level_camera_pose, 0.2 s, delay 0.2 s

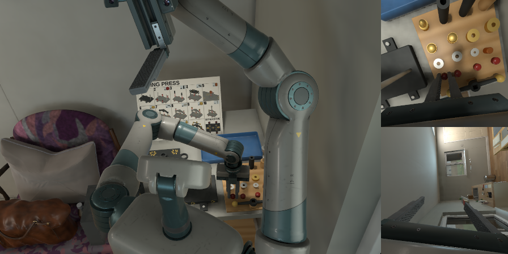R -107 216 422, -15 -9 -98, 22 97 -12, 128. L 88 1235 957, 0 100 0, 99 0 -13, 20. Base. Camera 2119, -5 66 75, 100 7 0
R473554355485491402522597488128 L522809489500600500599500487020 B500500500

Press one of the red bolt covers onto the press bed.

L520806489500600500599500488000
